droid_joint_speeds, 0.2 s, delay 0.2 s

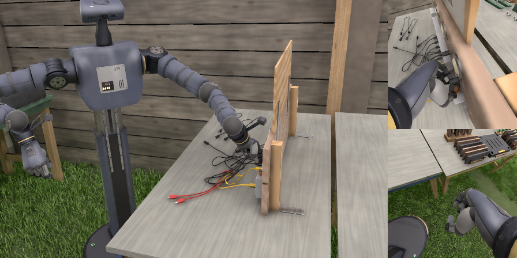R joints -32 85 16 125 76 -55 48, 386 -328 192, -26 33 -91, 95 -8 -30, 13, tips 18 27 106, 17 67 108, 6 43 74, -10 40 66, -21 39 60. L joints 66 27 -64 47 33 -102 163, 662 411 152, 41 22 -89, 73 -66 17, 2, tips 14 -35 106, 18 -59 108, 7 -45 63, -10 -42 56, -22 -42 51. Torso joints 785. Base. Camera 1694 -336 828, -84 38 -38, 43 90 -5

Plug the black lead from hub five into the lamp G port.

[0.00, 0.02, -0.01, 0.00, 0.00, 0.01, 0.01, 0.86, 0.000, 0.000, 0.000, 0.000, 0.000, 0.000, 0.000, 0.000, 0.000, 0.000, 0.000, 0.000, 0.000, 0.000, 0.000, -0.01, 0.02, 0.01, 0.05, 0.00, -0.03, 0.01, 0.85, 0.005, 0.024, 0.004, -0.006, -0.036, -0.002, 0.000, 0.005, 0.025, 0.001, 0.002, 0.018, 0.001, 0.008, 0.016, 0.000, 0.000, 0.000, 0.00]
